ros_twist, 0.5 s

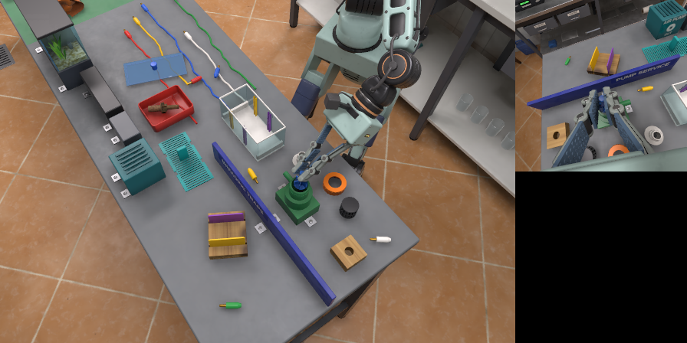R 591 134 174, 63 -30 -72, -42 -91 0, 11. Base. Camera 1028 313 963, -41 -29 -86, -56 83 -1

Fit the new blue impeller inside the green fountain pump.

twist: {linear: {x: -0.001, y: 0.002, z: -0.017}, angular: {x: 0.00, y: 0.00, z: 0.00}}
gripper: {position: 0.000}
cmd_vel: {linear: {x: 0.000, y: 0.000}, angular: {z: 0.000}}
